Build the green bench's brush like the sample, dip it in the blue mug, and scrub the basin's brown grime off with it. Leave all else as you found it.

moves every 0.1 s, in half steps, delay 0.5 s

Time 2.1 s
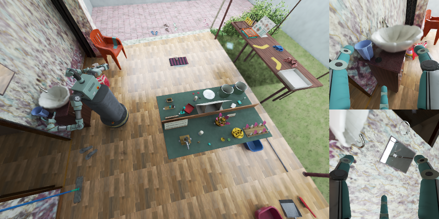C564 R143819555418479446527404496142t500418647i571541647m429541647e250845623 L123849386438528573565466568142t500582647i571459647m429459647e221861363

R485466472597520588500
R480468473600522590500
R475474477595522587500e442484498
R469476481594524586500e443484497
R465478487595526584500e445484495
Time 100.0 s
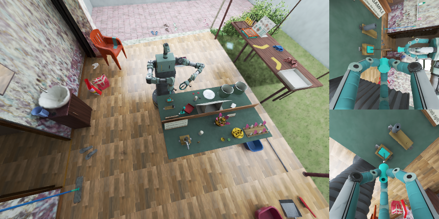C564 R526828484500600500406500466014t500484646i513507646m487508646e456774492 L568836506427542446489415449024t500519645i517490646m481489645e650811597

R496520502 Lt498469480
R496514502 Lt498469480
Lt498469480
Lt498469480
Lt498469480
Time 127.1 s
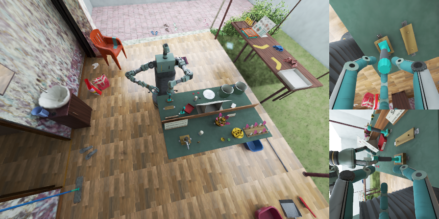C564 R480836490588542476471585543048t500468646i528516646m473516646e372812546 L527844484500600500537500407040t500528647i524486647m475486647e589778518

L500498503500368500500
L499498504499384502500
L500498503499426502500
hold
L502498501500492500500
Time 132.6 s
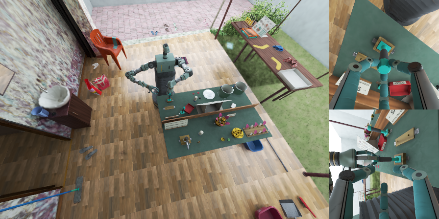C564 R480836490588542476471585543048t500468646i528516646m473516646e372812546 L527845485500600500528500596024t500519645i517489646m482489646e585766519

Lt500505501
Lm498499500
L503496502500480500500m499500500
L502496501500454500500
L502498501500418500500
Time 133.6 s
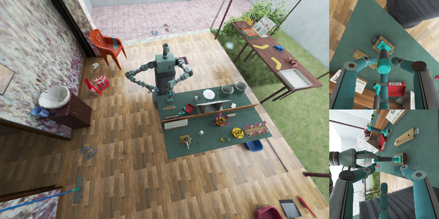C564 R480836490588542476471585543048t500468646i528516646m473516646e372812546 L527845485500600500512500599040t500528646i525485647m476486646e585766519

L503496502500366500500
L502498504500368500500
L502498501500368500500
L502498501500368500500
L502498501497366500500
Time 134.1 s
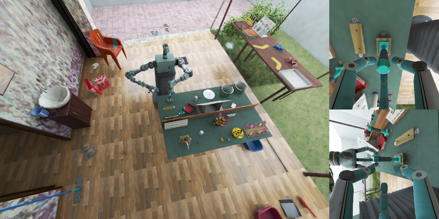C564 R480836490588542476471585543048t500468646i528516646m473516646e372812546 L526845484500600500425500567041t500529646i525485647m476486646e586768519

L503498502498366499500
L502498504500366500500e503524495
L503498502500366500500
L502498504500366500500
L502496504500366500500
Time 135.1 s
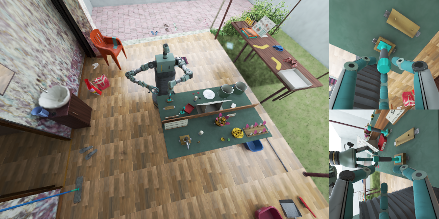C564 R480836490588542476471585543048t500468646i528516646m473516646e372812546 L527845484500600500485500401041t500529646i525485647m476486646e588775518

L502498504500366500500
L502498504500366500500
L500496503499366502500
L500498503499368502500e502538497
L502498504500370500500
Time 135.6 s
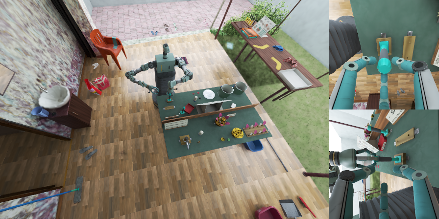C564 R480836490588542476471585543048t500468646i528516646m473516646e372812546 L527845484501600500570499428041t500529646i525485647m476486646e589779517

L502498504500404500500
L502498504500448500500
hold
L500496503500498500500
hold
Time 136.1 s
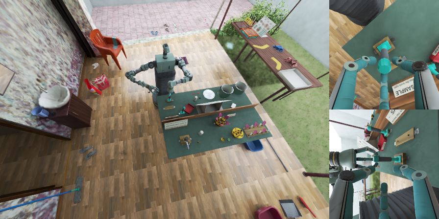C564 R480836490588542476471585543048t500468646i528516646m473516646e372812546 L527845485500600500598500522041t500529646i525485647m476486646e590784517

Lt500498500i498502500m502501500
Lt500496500i495503500m504502500
hold
Lt500496500i495503499m504502500
Lt500496500i495503499m504503500
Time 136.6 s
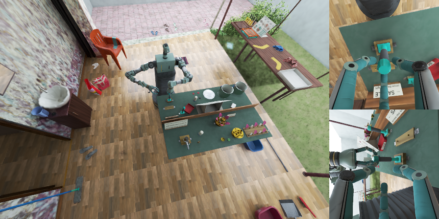C564 R480837490588542476471585543048t500468646i528516646m473516646e372812546 L527845485500600500585500552041t500529646i525485647m476486646e590788517

Lt500496500i495503500m504503500
Lt500498500i501500500m499500500
Lt500490496i487508493m514508493
Lt500478489i472516481m529516481
Lt500468480i462522467m539523467
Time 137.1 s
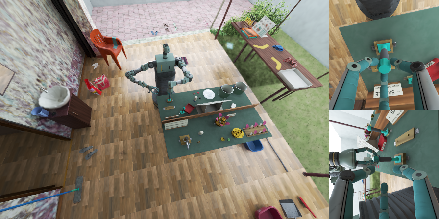C564 R480836490588542476471585543048t500468646i528516646m473516646e372812546 L527845485500600500585500552030t500523646i519489647m480488647e590788517

Lt500469480m538522468
L503498502500520500500i463521469
L503498502500546500500
L503496502500582500500i464522469
L503496502500608500500
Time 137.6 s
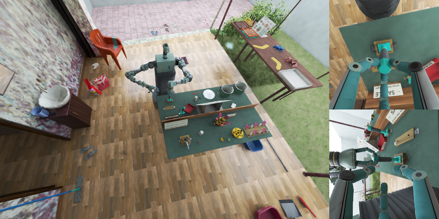C564 R480837490588542476471585543048t500468646i528516646m473516646e372812546 L527845485500600500585500552025t500521646i517490646m481489646e590788517

L503496502500626500500
L503496502500632500500m539520468
L502498501500632500500
L502498501500632500500
L502498501500634500500
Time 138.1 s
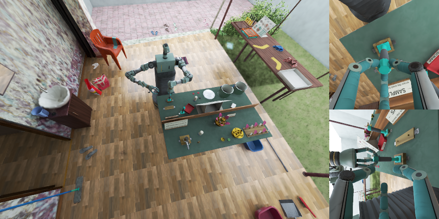C564 R480836490588542476471585543048t500468646i528516646m473516646e372812546 L527845484500600500597500522024t500520645i516489645m481490646e590786517

L502496501500634500500
L502496501500634500500
L500496500500634500500
L500498500500634500500
L499498502500634500500
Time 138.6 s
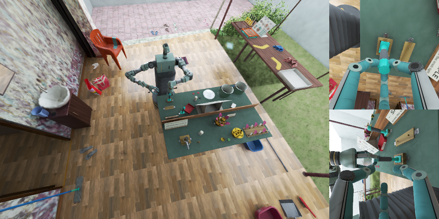C564 R480836490588542476471585543048t500468646i528516646m473516646e372812546 L527845484500600500564500423024t500520645i516489645m481490646e589779517

L500498503500634500500
L500498503500634500500
L499498504500634500500
L499498504500634500500t500471482i465523469m539520468
L499498504500634500500
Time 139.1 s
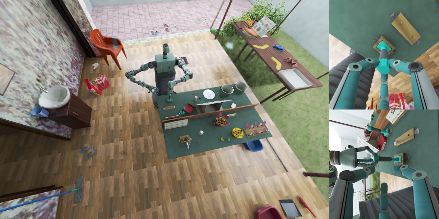C564 R480836490588542476471585543048t500468646i528516646m473516646e372812546 L527845484500600500477500403024t500520645i516489645m481490646e588775518

L499498504500634500500
L499498504502634501500
L501498506502634501500
L502498504500632500500
L502498504500632500500
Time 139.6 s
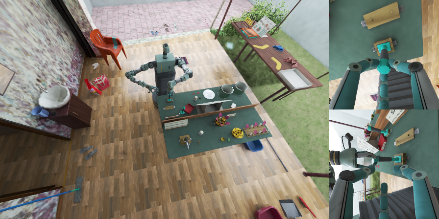C564 R480836490588542476471585543048t500468646i528516646m473516646e372812546 L527845484501600500405501469024t500520645i516490645m481489646e587771518

L501498506500634500500
L501498506500634500500
L502498504500634500500
L502498504500630500500
L502498504502598501500
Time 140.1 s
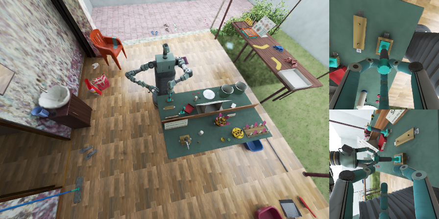C564 R480837490588542476471585543048t500468646i528516646m473516646e372812546 L526845484501600500431501573024t500520645i516490645m482489646e585768519

L502498504
L503498502500516500500
hold
hold
Lt500475485i469521475m535518474
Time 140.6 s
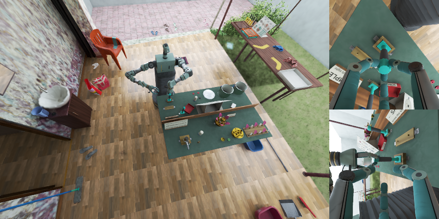C564 R480836490588542476471585543048t500468646i528516646m473516646e372812546 L526845484500600500515500599024t500520645i516490645m482489646e585766519

Lt500489495i485510492m517508492
Lt500501500i500500501m500500501
Lt500501500i501499500m499499500
Lt500502500i502499500m498499500
Lt500503499i502498499m497498499
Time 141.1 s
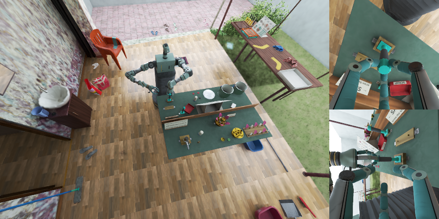C564 R480836490588542476471585543048t500468646i528516646m473516646e372812546 L527845484500600500529500596024t500520645i516490645m482489646e585766519

Lt500503500i502499500
Lt500501500i502499500
Li503499500
L500496503500480500500t500501501m499499501
L500496503500454500500t500503501i503499501
L500496503500418500500m499499501
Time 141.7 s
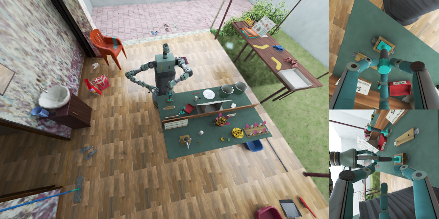C564 R480837490588542476471585543048t500468646i528516646m473516646e372812546 L527845484500600500528500596032t500524645i520488646m478487646e585766519

L500498503500392500500m499500500
L502498501499374502500
L502498501499368502500t500501501i501500500e503522495
L502498501500366500500
L502498501500368500500t500501500
L503496500500366500500
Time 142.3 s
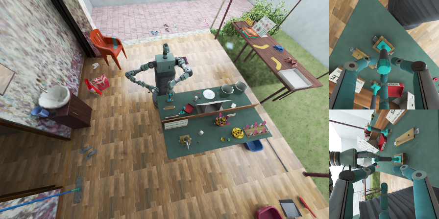C564 R480836490588542476471585543048t500468646i528516646m473516646e372812546 L527845484501600500505500600039t500527646i524486646m476486647e585766519

L502498501498366499500
L503498502500366500500
L503498502500368500500
L504496501500368500500
L503498502498366499500
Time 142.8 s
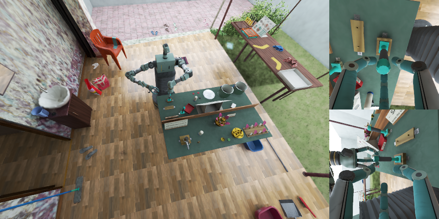C564 R480837490588542476471585543048t500468646i528516646m473516646e372812546 L526845484500600500419500559041t500528647i525486647m475486646e586770519

L503498502498366499500
L502498504498366499500
L502496504500366500500
L502496504499366502500
L504498505500366500500
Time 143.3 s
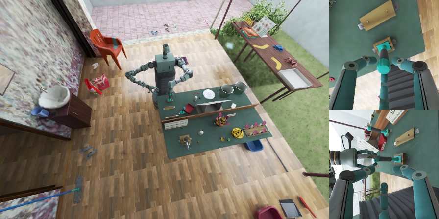C564 R480836490588542476471585543048t500468646i528516646m473516646e372812546 L527845484500600501412500453041t500529646i525486647m475486646e587773518

L504498505500368500500
L502498504500368500500
L502498504500366500500
L502498504500366500500e501530496
L502498504500366500500
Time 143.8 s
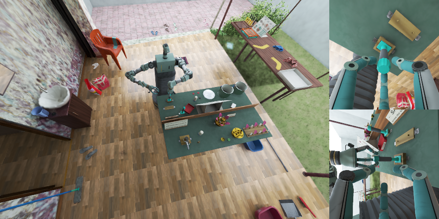C564 R480836490588542476471585543048t500468646i528516646m473516646e372812546 L527845484500600500485500401041t500529646i525486647m475486646e588775518

L501498506498366499500
L501496506498366499500
L499498504500366500500
L500498503500370500500
L500498503500404500500
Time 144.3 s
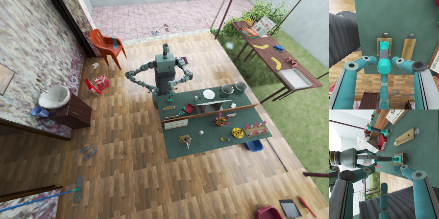C564 R480837490588542476471585543048t500468646i528516646m473516646e372812546 L527845484500600500583500444041t500529646i525486647m475486646e589781517

L500498503500448500500
hold
hold
hold
Lt500495500i495502500m504502500
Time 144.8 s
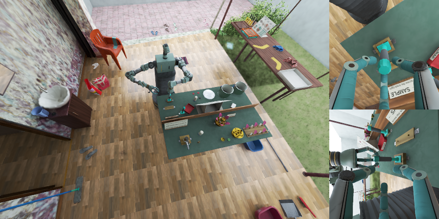C564 R480836490588542476471585543048t500468646i528516646m473516646e372812546 L527845485500600500595500532041t500529646i525486647m475486646e590786517

hold
Li495503500m504502500
Lt500495500i495503500m504502500
Li495503500m504503500
Lt500495500i499500500m500501500
Lt500497498i494504497m506503497
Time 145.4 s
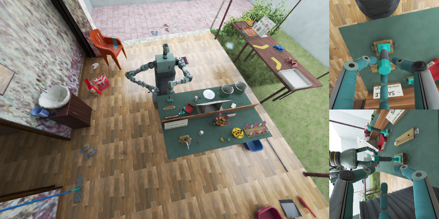C564 R480836490588542476471585543048t500468646i528516646m473516646e372812546 L527845485500600500585500552039t500528646i524486647m476486646e590787517

Lt500484492i478513486m522513487
Lt500473484i465521473m536520474
Lt500468480i461522467m539522468
L502496504499510502500
L502496504499532502500m538521469
